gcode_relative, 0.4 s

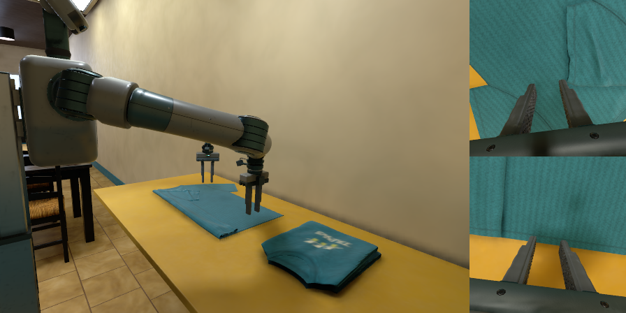R 679 -249 869, 0 0 -100, 100 0 0, 40. L 757 214 878, 0 0 -100, -88 48 0, 40. Base. Camera -56 -977 1293, 64 75 -18, 76 -64 3

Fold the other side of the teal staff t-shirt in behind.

T1 G91 G1 X0.5 Y-0.1 Z-0.6
T2 G91 G1 X0.7 Y-0.8 Z1.6 A0.6 B0.0 C-0.8 S39.6
